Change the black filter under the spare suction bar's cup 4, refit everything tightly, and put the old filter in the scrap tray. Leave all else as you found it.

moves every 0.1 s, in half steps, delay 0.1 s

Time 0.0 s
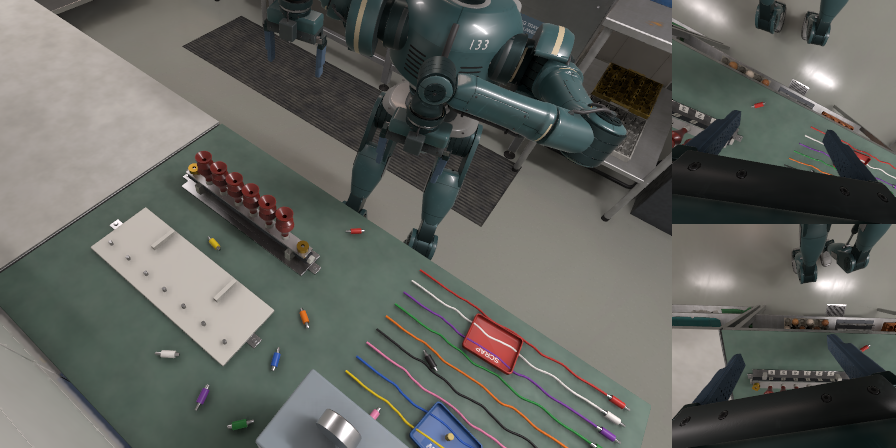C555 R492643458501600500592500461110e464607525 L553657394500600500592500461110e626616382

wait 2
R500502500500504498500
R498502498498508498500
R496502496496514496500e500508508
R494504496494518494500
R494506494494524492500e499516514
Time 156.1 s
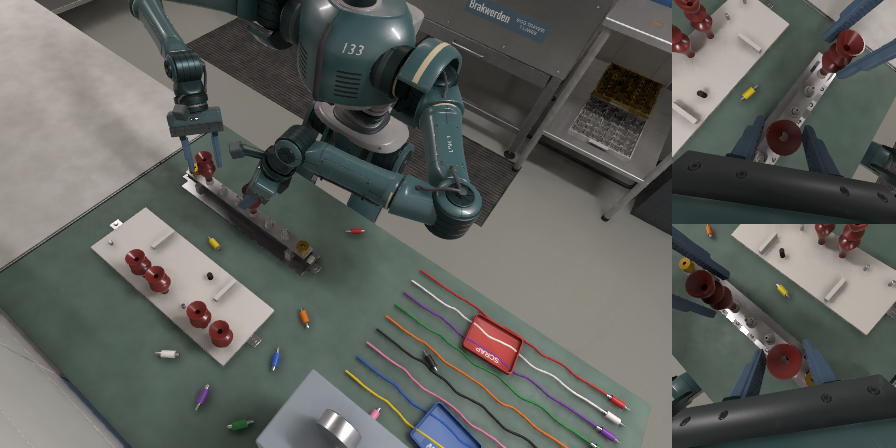C555 R444680408514587453404501474049e400623500 L469682391451586512523499597050e565636353

R500468500 L500466500e500474498
R500456500 L500456500e498472498
R498454496e502486500 L500454498e498476500
R493464484e504486490 L495464482500496500500
R487480471 L490478464500494498500
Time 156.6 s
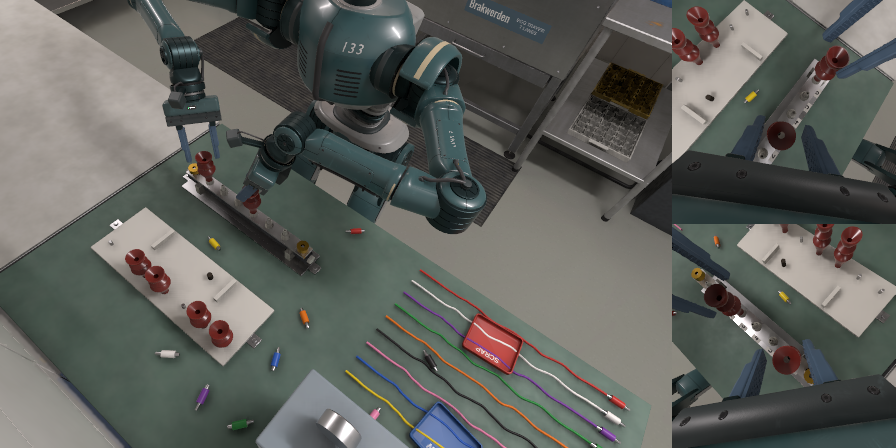C555 R444670408514587453404501474049e400620500 L468672390451587512522499597050e564630353

R478490447 L483490441500492500500
R471502431 L476502423500492500500
R466512419498500502500 L474512411500492500500
R464516416 L472516409500492500500
R462520414 L472518407500492500500
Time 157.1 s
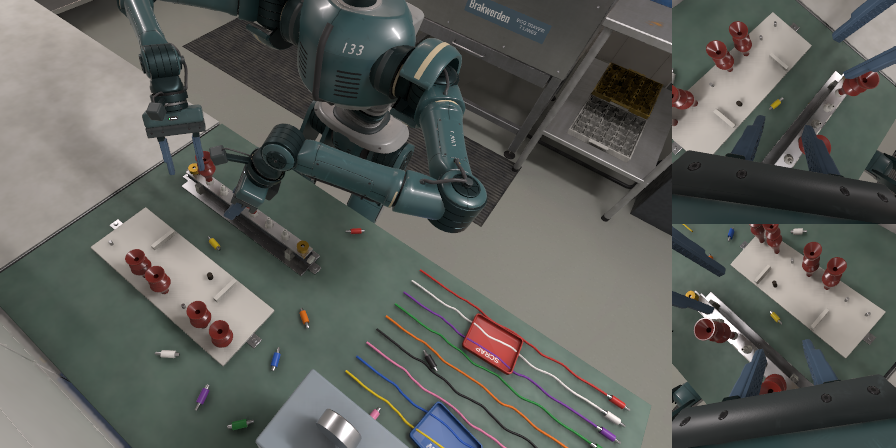C555 R437670391514587453404501473049e402620485 L463671371451587509515499599050e563632353

R462522414500502500500e517510435 L474520407498492500500
R462522414 L474522407498490500500
R462520416 L474522407498490500500
R462524416 L472522409500492500500
R462526416 L472524411500492502500
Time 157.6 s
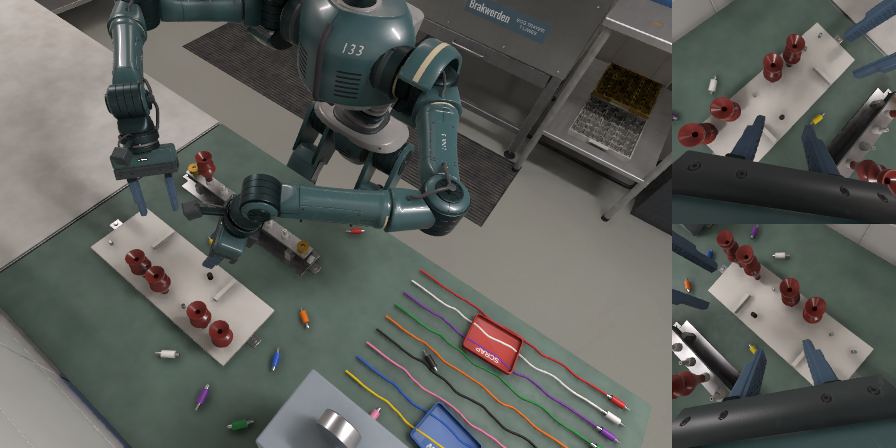C555 R427675367514587453404502474049e408625466 L455677346451587504507499600050e555635354

R466526423498502502500 L476526417498492502500
R471526435 L479526427498492500500
R478524453 L483524447498492500500
R485522471 L488522467
R493514486 L495514484
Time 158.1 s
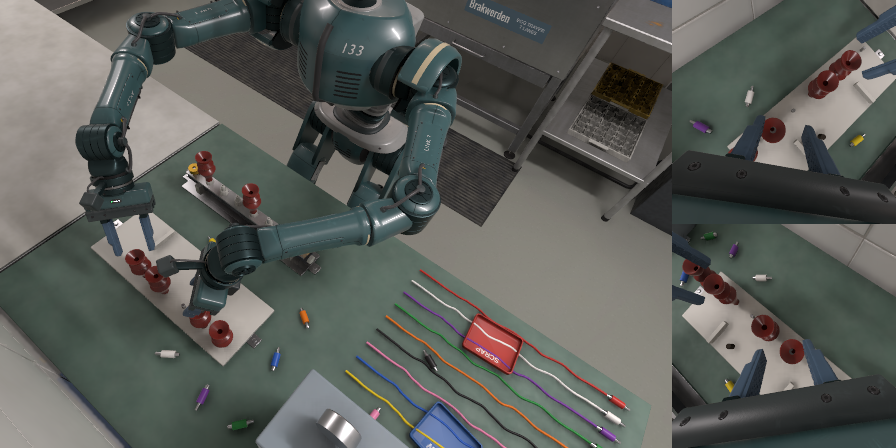C555 R420682350514587452403502474049e418632451 L449684327451587501500499600050e546639356

hold
L500498500500498500500
hold
L500500500
R498502500 L500502500
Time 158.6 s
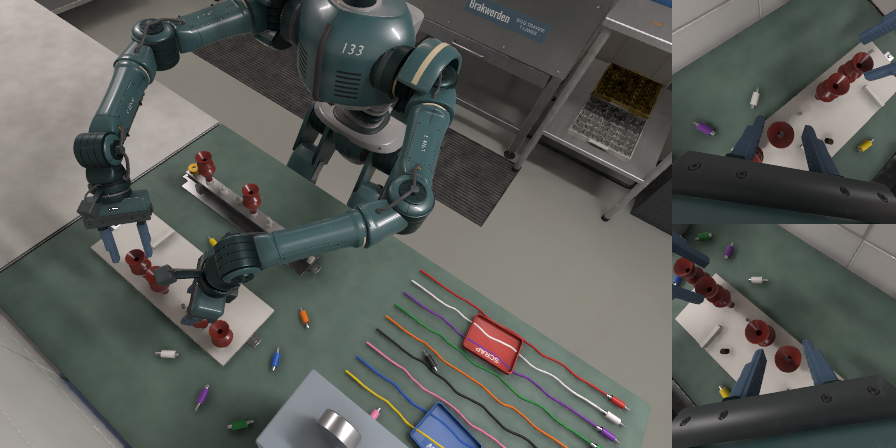C555 R419683349514587452403501474049e418632451 L449685326450587500500499600050e545639356

R498514498 L500514500
R500526498 L500528500
R502536500 L500536500
R500538502 L500536500
R498536500 L500536502
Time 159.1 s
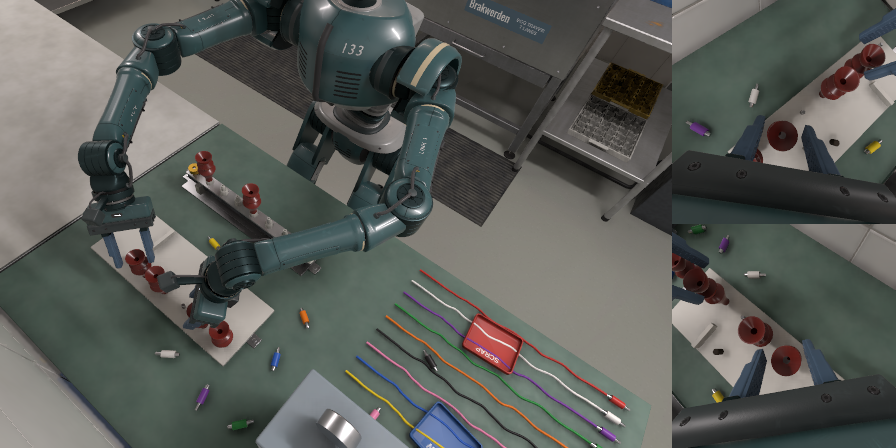C555 R419690349514587452403501474049e418636450 L449692326451587500500499600050e545642357

R498530500 L500530500
R500516500 L500518500
hold
hold
R500500500500500500460 L500500500500500500460
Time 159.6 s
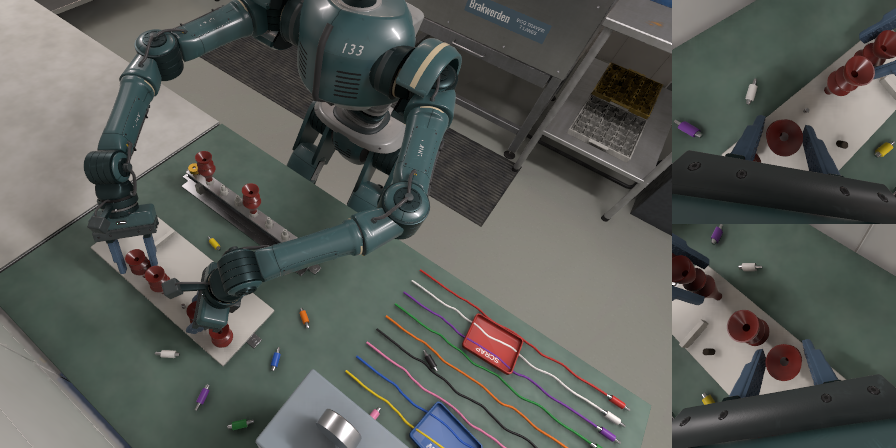C555 R419694349514587452403501475049e419638450 L449696326450587500500499600050e545644357

R498500500500500500460 L500500500500500500460
R498500500500500500460 L500500500500500500460
R500500500500500500463 L500498500500500500463
L500500500
hold
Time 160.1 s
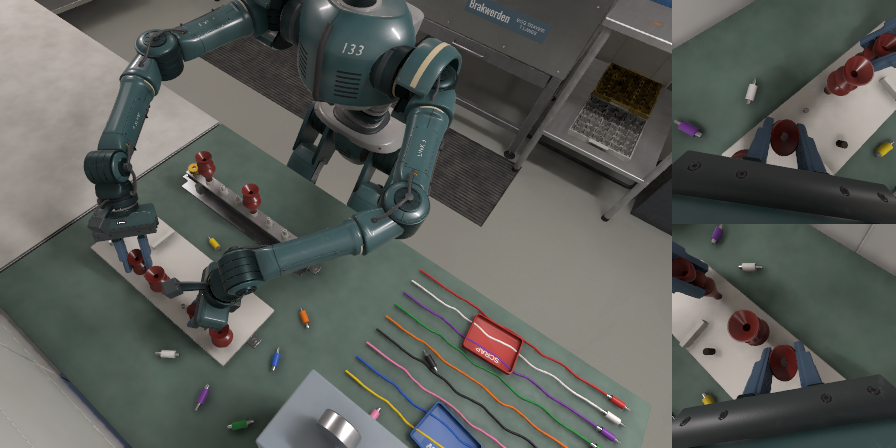C555 R419694349514587452403501475029e419638450 L449696326450587500500499600030e545644357

hold
hold
hold
R500484500 L500482500
R500464500 L500462500
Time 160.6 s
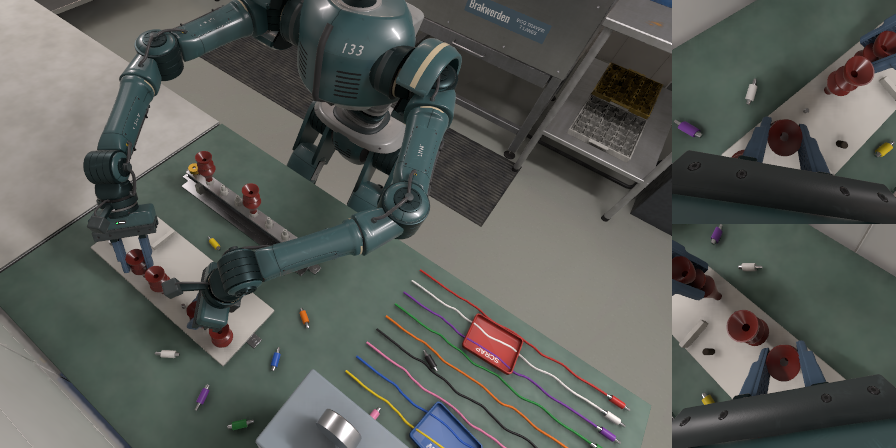C555 R419693349514587452403501474034e419638450 L449695326450587500500499600035e545644357

R502444502 L502442502500502500500
R504434506500498500500 L504434510
R517436523500494500500 L513436529500506500500e528464491
R532444545500492500500 L524444551500508500500
R545454564500492500500 L535456568500510500500
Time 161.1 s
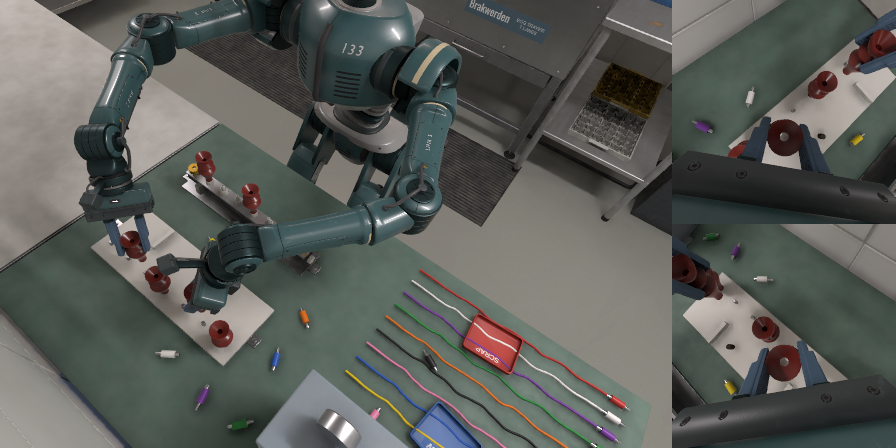C555 R422677354515587452404501471035e414629456 L452679332450587502503500600036e551635355

R551464574502490498500e463464564 L542466582500510500500
R556476579502490498500 L544474588502510500500
R558482581502490498500 L544482590502508498500
R558486581502490500500 L544486590502508498500
R558486581500492500500 L544488590502510500500
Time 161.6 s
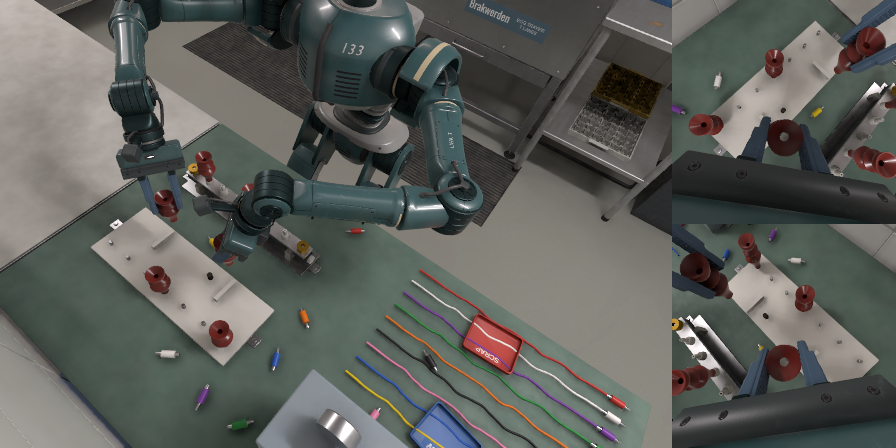C555 R437670376519587454407500463036e405621473 L464672355451587506511500599036e566632353

R558488583500492498500 L546488588500510500500
R556492581502490498500 L544490588500508500500
R554496578502490500500 L542496586502508500500
R549502568500492500500e492490540 L538504576502508500500e522494505
R536512550500494500500 L527512557502508500500
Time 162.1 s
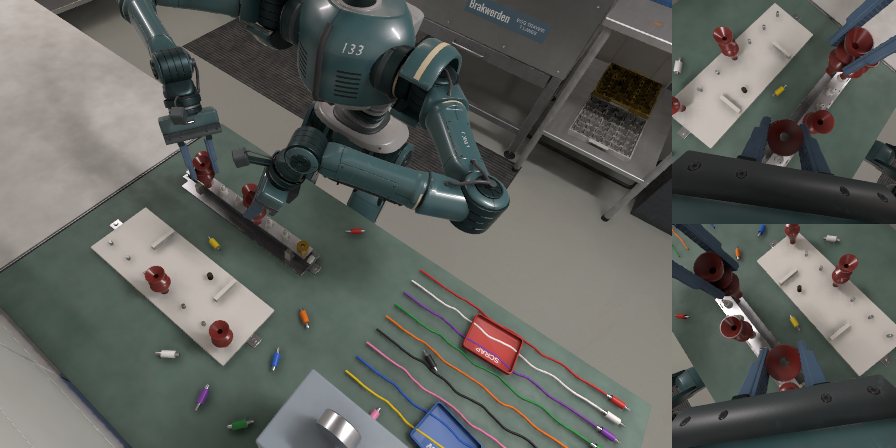C555 R451668397521587455410500456036e402619487 L476670378451587510519500598036e575631354

R524520533502494498500 L518520537500506498500
R511530516 L509530518500504498500
R504532506500498500500 L502532504
R500520500 L500522500
R500508500
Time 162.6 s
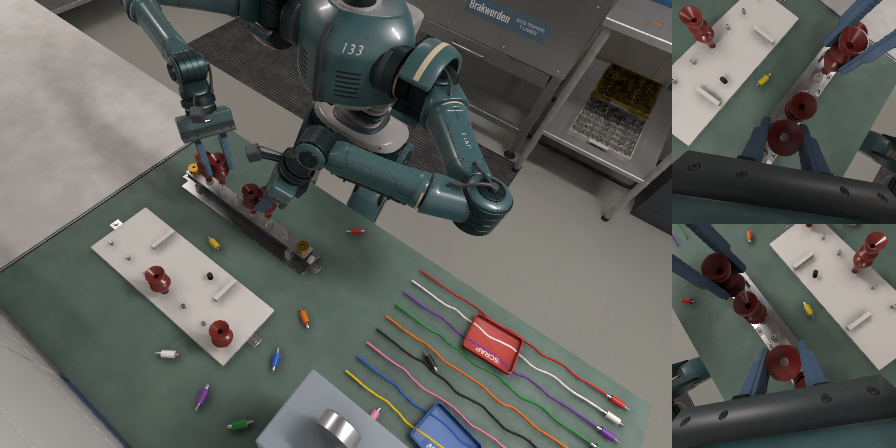C555 R454675401523587456411500454036e401622489 L478676383452587512522499597036e576634354

hold
hold
R500506498 L500508498
R502514498 L500516498502500500500
R502520500 L500520500
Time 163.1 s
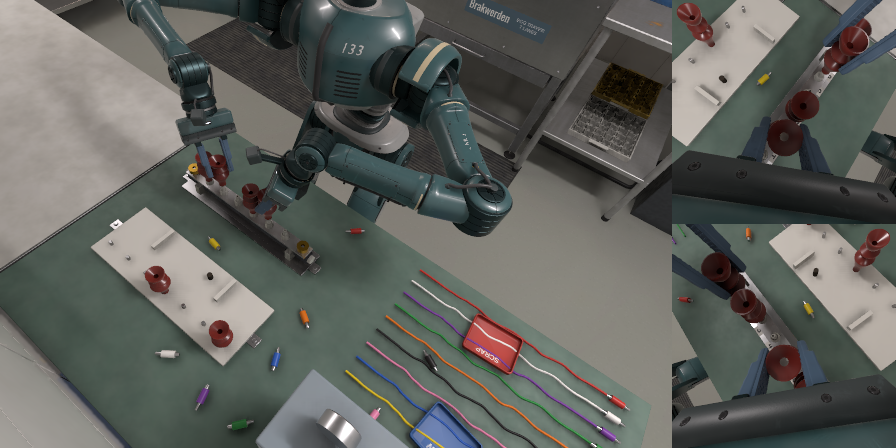C555 R454676401523587456411500454036e401622489 L478678383452587512522499597036e577634354

R500518500 L500516500
R500512502 L500510500
hold
hold
hold
R500508500 L500506500
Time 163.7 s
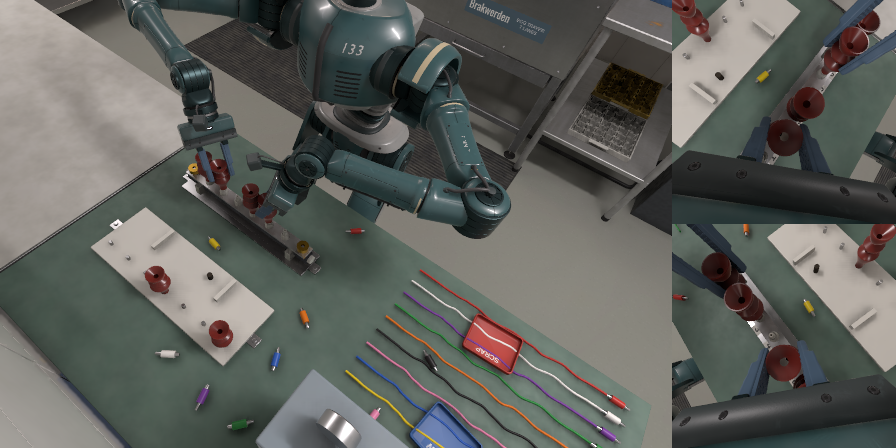C555 R454679401523587456411500454036e401623488 L478681383452587512522498597036e577636354

R500514500 L500512500
R502520498 L498520500
R504522498 L498522500
R504530498 L496530500
R502536496 L496536500500500498500
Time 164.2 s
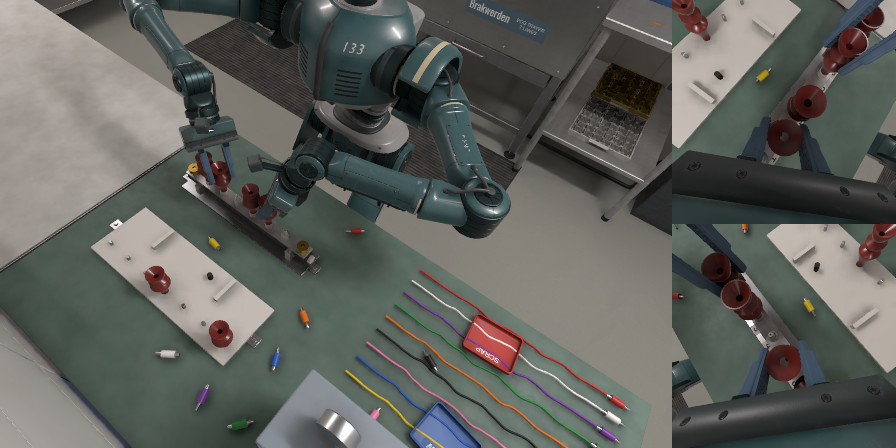C555 R454681401522587455411498454036e401624488 L478682383451587511522500598036e577637354

R502538496 L496538500
hold
R502536498506500498500
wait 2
R500524498 L498524498
R498512500 L500512498
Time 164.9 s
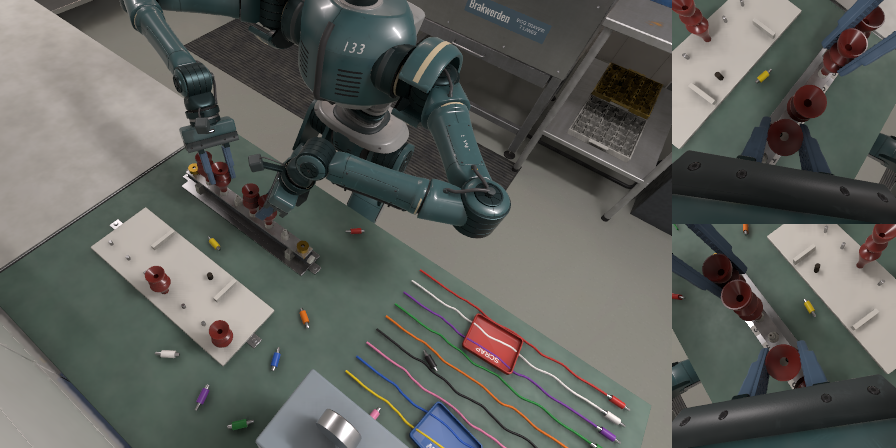C555 R455681401522586455411499454036e401625488 L478683383451586511522500597036e577637354

R498502502 L500504498502500498500
R498496502502500500500 L502496500
Re502488498
R500494502
hold
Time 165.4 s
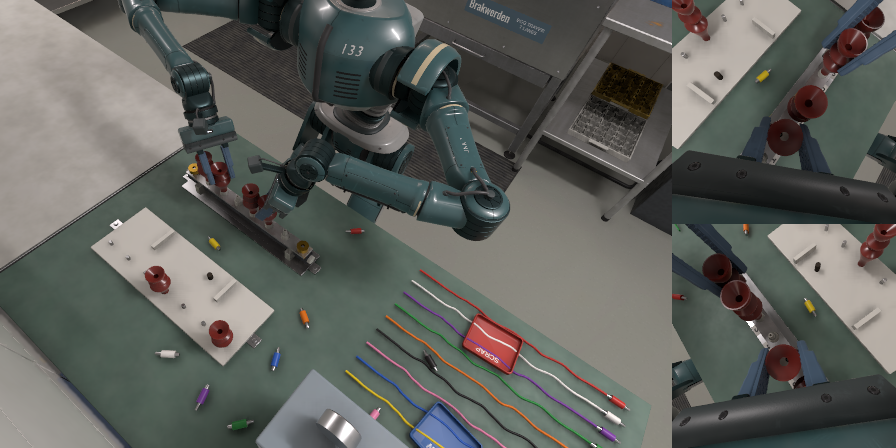C555 R454681401524587456411500454036e401624488 L478683383451586512522499597036e577637354

hold
R500494502502500500514 L502496500500500498514
hold
hold
hold
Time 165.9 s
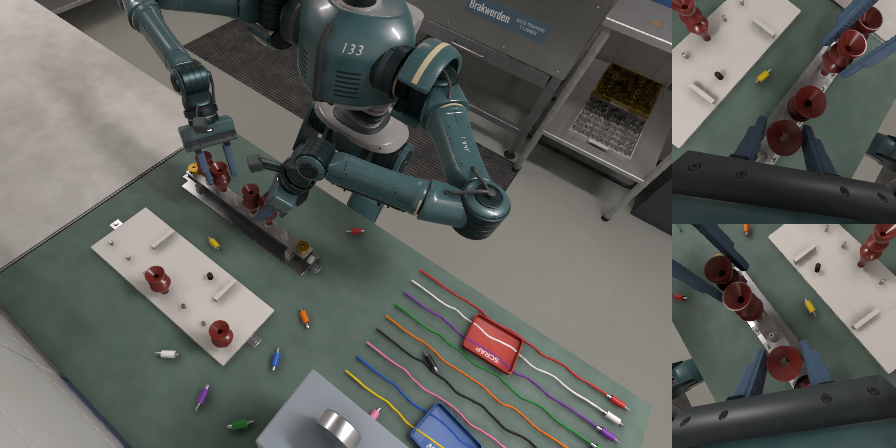C555 R454680401523587456411500454050e401624488 L478682383452587512522499597050e577637354

R498500500 L500498500
R500486500 L500482500
R500468500 L500466500
R500456500 L500456500e498476498
R498454496500502500500e502488500 L500454496e498474500
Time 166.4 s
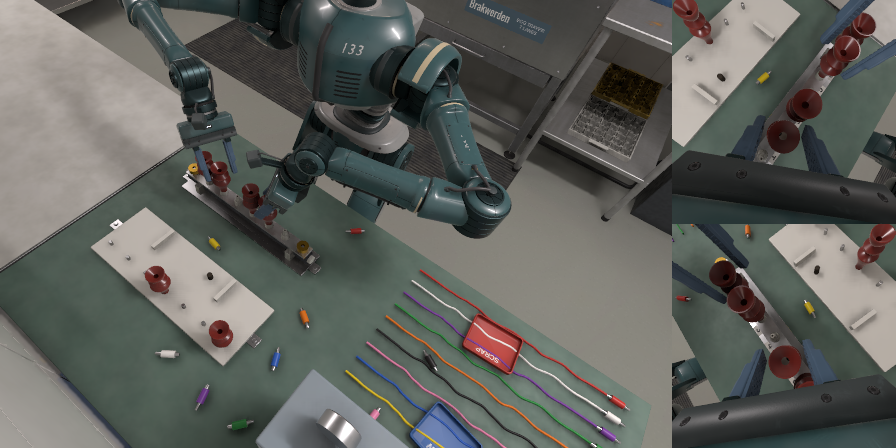C555 R454675401523587457411501454050e401621489 L478677383452587512522499598050e577633354

R493464484500504500500e504480494 L495464482500498500500e500482502
R487478469500504500500e507484480 L490478462500494500500
R479492445500506500500 L485492439500492500500
R473504427500508500500 L478502421500492500500
R466512417500510500500 L476512411500492500500
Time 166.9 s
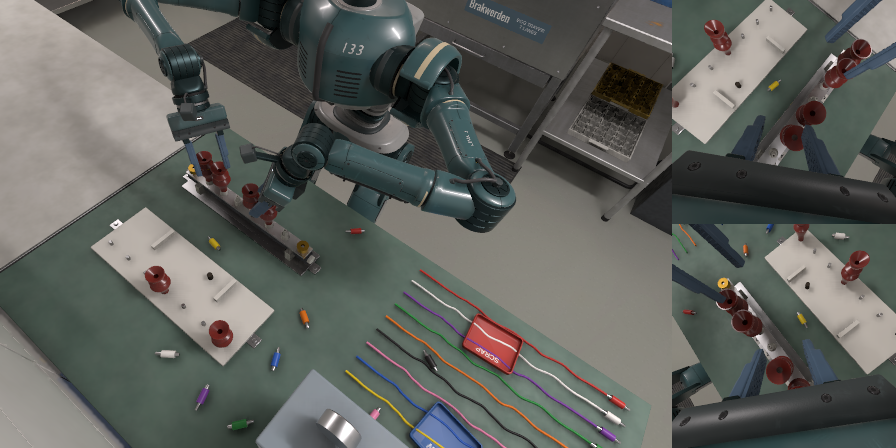C555 R451668392522587456410501457050e403619481 L476670373452587510518499598050e576631354

R464516414500510500500 L476518407500492500500
R466520413500508502500 L476520405498492500500
R466520411500508502500 L476520405498492500500
R464522412498508500500 L478520405500490500500
R464524412498508500500 L478520405500490502500
